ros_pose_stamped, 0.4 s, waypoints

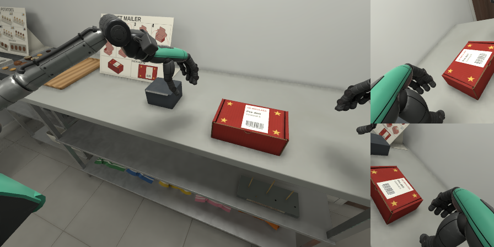R 520 -196 1065, 11 22 -97, 85 48 21, 47, tips 15 15 124, 21 77 126, 4 77 126, -12 78 122, -27 81 109. L 526 205 1064, 10 -22 -97, -84 50 -20, 47, tips 15 -16 125, 21 -78 125, 4 -78 125, -13 -78 122, -28 -80 110. Base. Head 22 38. Camera 123 32 1326, 66 29 -69, 37 -93 -4
right_pose: {position: {x: 0.5195, y: -0.1956, z: 1.0655}, orientation: {x: -0.492, y: -0.861, z: -0.127, w: 0.006}}
right_gripper: {position: 0.0471}
right_thumb: {thumb_x: 0.0149, thumb_y: 0.0154, thumb_z: 0.1240}
right_index: {index_x: 0.0212, index_y: 0.0774, index_z: 0.1257}
right_middle: {middle_x: 0.0039, middle_y: 0.0774, middle_z: 0.1257}
right_ring: {ring_x: -0.0125, ring_y: 0.0783, ring_z: 0.1216}
right_little: {little_x: -0.0273, little_y: 0.0805, little_z: 0.1090}
left_pose: {position: {x: 0.5259, y: 0.2052, z: 1.0638}, orientation: {x: 0.486, y: -0.866, z: 0.122, w: 0.010}}
left_gripper: {position: 0.0471}
left_thumb: {thumb_x: 0.0149, thumb_y: -0.0158, thumb_z: 0.1245}
left_index: {index_x: 0.0212, index_y: -0.0776, index_z: 0.1253}
left_middle: {middle_x: 0.0039, middle_y: -0.0780, middle_z: 0.1254}
left_ring: {ring_x: -0.0125, ring_y: -0.0784, ring_z: 0.1217}
left_little: {little_x: -0.0280, little_y: -0.0800, little_z: 0.1097}
base: {forward: 0.0000, left: 0.0000, turn_left: 0.000}
head: {pan: 0.383, tilt: 0.665}

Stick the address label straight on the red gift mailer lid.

finished: true
